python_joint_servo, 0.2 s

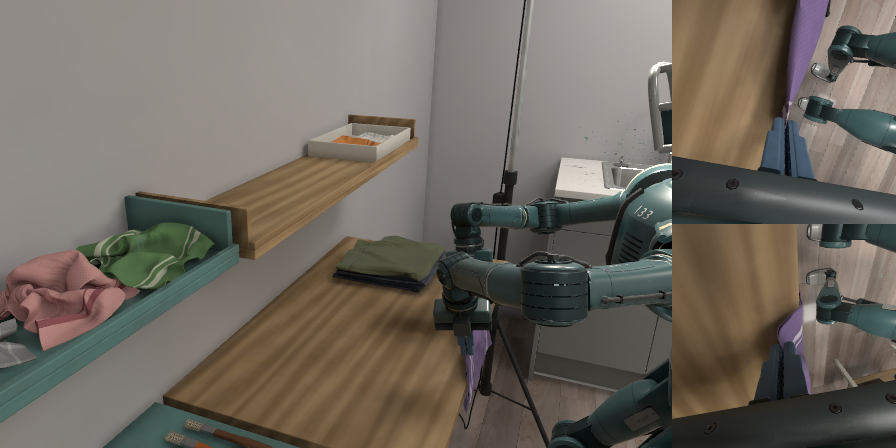R joints 65 25 -66 91 84 -96 -36, 443 -56 871, -20 23 -95, -97 -15 17, 3. L joints 102 52 -116 109 -72 63 -32, 407 179 871, -12 -29 -95, -98 -14 16, 3. Torso joints 354. Base. Camera 243 1227 1509, 38 -86 -33, -91 -41 1
right.servo_j([1.129, 0.442, -1.148, 1.585, 1.470, -1.680, -0.636])
right.gripper.move(0.003)
left.servo_j([1.774, 0.906, -2.027, 1.905, -1.250, 1.096, -0.551])
left.gripper.move(0.003)
torso.move(0.354)
base.move(0.000, 0.000, 0.000)

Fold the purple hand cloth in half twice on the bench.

right.servo_j([1.142, 0.401, -1.158, 1.474, 1.465, -1.684, -0.716])
right.gripper.move(0.005)
left.servo_j([1.747, 0.877, -2.021, 1.844, -1.239, 1.092, -0.571])
left.gripper.move(0.006)
